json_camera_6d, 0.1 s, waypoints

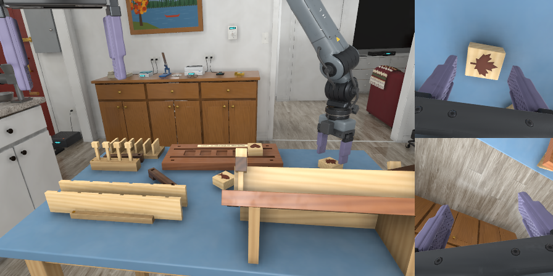R -162 -79 317, 5 93 37, 89 -21 41, 94. L 391 51 817, 5 93 37, 39 32 -86, 74. Base. Camera 1263, -5 -93 -37
{"right": {"position": [-0.162, -0.079, 0.317], "rotation": [-0.462, -0.308, 0.832, 0.886, -0.209, 0.415], "gripper": 0.094}, "left": {"position": [0.391, 0.051, 0.817], "rotation": [0.920, -0.185, 0.346, 0.389, 0.323, -0.863], "gripper": 0.074}, "base": [0.000, 0.000, 0.000]}

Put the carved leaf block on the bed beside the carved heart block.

{"right": {"position": [-0.162, -0.078, 0.317], "rotation": [-0.462, -0.308, 0.832, 0.886, -0.209, 0.414], "gripper": 0.094}, "left": {"position": [0.391, 0.053, 0.818], "rotation": [0.920, -0.186, 0.344, 0.388, 0.322, -0.863], "gripper": 0.074}, "base": [0.000, 0.000, 0.000]}
